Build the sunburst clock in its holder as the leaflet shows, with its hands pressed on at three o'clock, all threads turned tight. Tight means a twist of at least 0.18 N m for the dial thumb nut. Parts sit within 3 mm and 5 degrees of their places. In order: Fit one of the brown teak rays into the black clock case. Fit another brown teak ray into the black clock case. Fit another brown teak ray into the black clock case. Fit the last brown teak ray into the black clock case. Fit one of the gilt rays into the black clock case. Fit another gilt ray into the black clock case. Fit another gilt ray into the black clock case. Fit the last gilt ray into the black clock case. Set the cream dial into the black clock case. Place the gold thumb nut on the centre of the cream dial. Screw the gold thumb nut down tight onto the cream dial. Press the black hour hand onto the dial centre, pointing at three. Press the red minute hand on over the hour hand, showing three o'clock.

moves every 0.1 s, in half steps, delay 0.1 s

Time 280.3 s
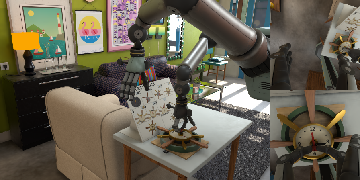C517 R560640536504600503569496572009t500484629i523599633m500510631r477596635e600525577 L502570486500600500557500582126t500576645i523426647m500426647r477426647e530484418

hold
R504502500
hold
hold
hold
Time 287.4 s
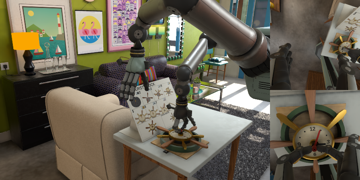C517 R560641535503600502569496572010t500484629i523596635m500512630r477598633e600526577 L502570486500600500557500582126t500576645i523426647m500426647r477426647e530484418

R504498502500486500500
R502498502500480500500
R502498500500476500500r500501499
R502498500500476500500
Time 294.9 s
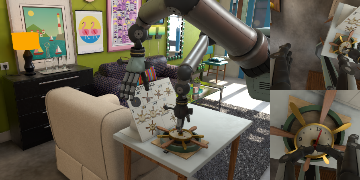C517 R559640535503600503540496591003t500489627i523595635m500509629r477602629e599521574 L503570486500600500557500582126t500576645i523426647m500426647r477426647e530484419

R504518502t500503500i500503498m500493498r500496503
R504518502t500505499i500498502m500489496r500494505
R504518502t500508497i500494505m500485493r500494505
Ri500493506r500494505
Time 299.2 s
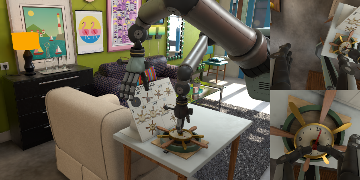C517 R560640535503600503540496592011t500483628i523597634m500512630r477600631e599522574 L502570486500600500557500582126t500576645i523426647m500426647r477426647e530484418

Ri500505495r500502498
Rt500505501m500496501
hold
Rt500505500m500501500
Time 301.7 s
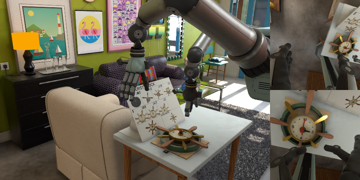C517 R571620544501600502540497591044t500469629i523602629m500530631r477603629e614504590 L503570486500600500557500582126t500576645i523426647m500426647r477426647e530484418

R599468573e601470571
R595468565498500500500e603474561
R589468557e603476549
R573472545
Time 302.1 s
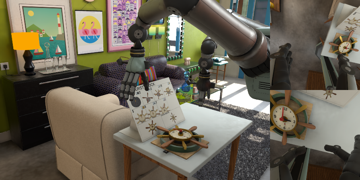C517 R595611561500600501540499591046t500467629i523602629m500531631r477603629e636497605 L502570486500600500557500582126t500576645i523426647m500426647r477426647e530484418

R552478529
R528486514
R514492508
R506496504500500500500
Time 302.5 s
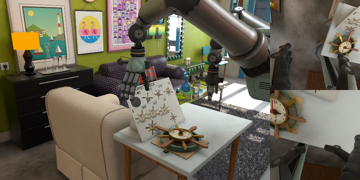C517 R607607568500600500540500591047t500467629i523602629m500531631r477603629e651494610 L503570486500600500557500582126t500576645i523426647m500426647r477426647e530484418

hold
hold
hold
hold
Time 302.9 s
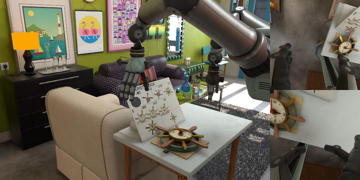C517 R607606568500600500540500591047t500467629i523602629m500531631r477603629e652494611 L502571486500600500557500582126t500576645i523426647m500426647r477426647e530484418

hold
hold
hold
hold
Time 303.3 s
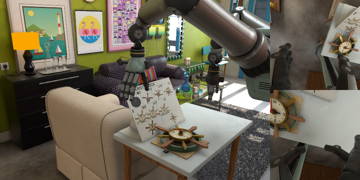C517 R607606568500600500540500591047t500467629i523602629m500531631r477603629e652494611 L503570486500600500557500582126t500576645i523426647m500426647r477426647e530484418

hold
hold
hold
hold
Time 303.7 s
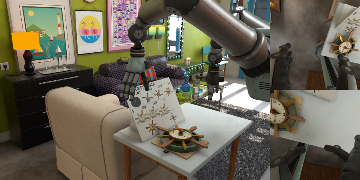C517 R607606568500600500540500591047t500467629i523602629m500531631r477603629e652494611 L503570486500600500557500582126t500576645i523426647m500426647r477426647e530484418

done
